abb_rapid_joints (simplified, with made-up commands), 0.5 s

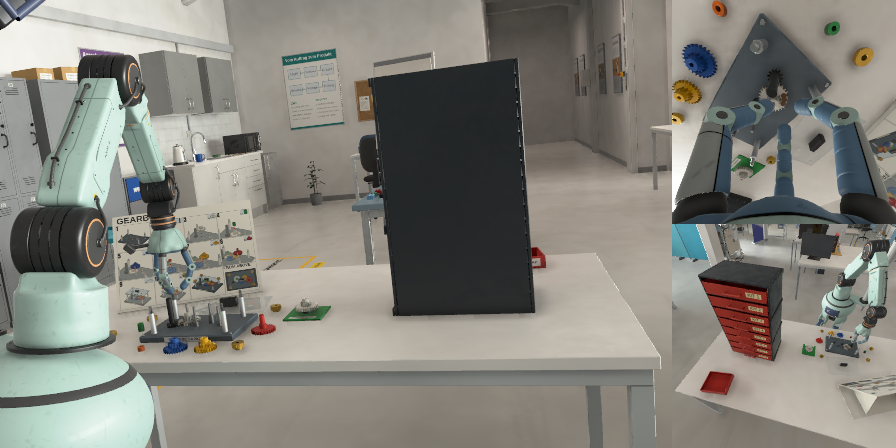R joints -38 29 103 -10 41 10, 369 302 115, 0 0 -100, 83 56 0, 29, tips 0 -23 147, 20 11 146, -19 12 146. Torso joints 205. Base. Camera -524 -1008 472, 75 64 -16, 63 -77 -12
MoveAbsJ [-37.5,28.7,102.9,-9.6,40.7,10.1], v10, fine, tool0;
g_MoveTo 29.3;
Set_thumb [0.0,-22.8,146.6];
Set_index [19.6,11.2,146.3];
Set_middle [-19.3,11.7,146.0];
Set_torso [205.3];
Set_base [0.0,0.0,0.0];

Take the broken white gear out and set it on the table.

MoveAbsJ [-34.4,30.8,104.1,-10.3,37.5,10.3], v80, fine, tool0;
g_MoveTo 29.5;
Set_thumb [0.0,-22.9,146.6];
Set_index [20.6,11.6,146.3];
Set_middle [-19.3,11.8,146.0];
Set_base [-0.1,-0.1,0.0];
